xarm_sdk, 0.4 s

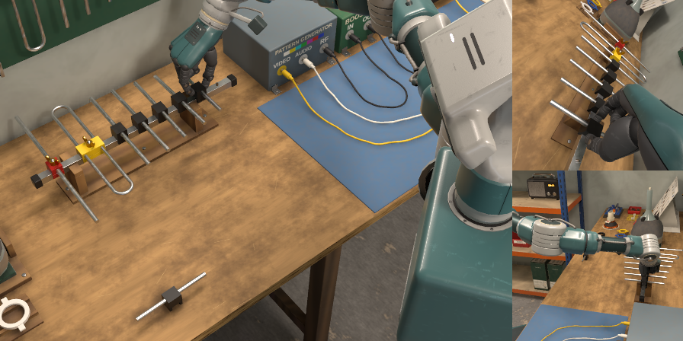R 579 -439 93, 1 -1 -100, 58 81 0, 8, tips 16 30 124, 16 62 125, 6 45 63, -10 42 56, -22 41 51. Base. Camera 145 559 1086, 19 -63 -76, -96 -30 0
arm.set_servo_cartesian([578.6, -439.2, 93.1, -179.9, 0.9, 144.5])
arm.set_gripper_position(73)
arm.move_thumb(16.0, 29.9, 123.7)
arm.move_index(16.0, 61.6, 124.8)
arm.move_middle(6.4, 44.7, 62.7)
arm.move_ring(-10.4, 42.3, 56.0)
arm.move_little(-21.8, 41.3, 51.1)
base.move(0.0, 0.0, 0.0)

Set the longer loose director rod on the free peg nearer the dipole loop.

arm.set_servo_cartesian([578.5, -438.9, 92.9, -179.8, 0.8, 144.6])
arm.set_gripper_position(81)
arm.move_thumb(16.1, 28.7, 123.9)
arm.move_index(15.9, 62.9, 125.0)
arm.move_middle(6.3, 44.2, 63.0)
arm.move_ring(-10.2, 42.2, 56.0)
arm.move_little(-21.3, 41.3, 51.0)
